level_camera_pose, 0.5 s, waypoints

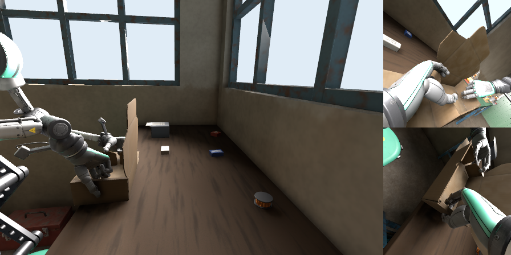R -264 323 478, 38 90 -22, -5 26 97, 13, tips 15 36 122, 23 64 125, 6 64 124, -10 42 58, -22 41 53. L -297 282 702, 14 4 -99, -98 12 -14, 59, tips 19 -11 125, 23 -85 126, 8 -86 126, -10 -40 65, -21 -39 59. Base. Camera 360, 0 25 97, 100 -2 0
R434581370538590478495526597013t500500500i500500500m500500500r500500500l500500500 L426570426514504401402512486059t500500500i500500500m500500500r500500500l500500500 B500500500

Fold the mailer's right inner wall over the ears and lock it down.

R434581369538590478495526596000t503525490i498481494m500486495r500502498l500501499 L426571425514504401402512486060t497501499m499501500l501500499
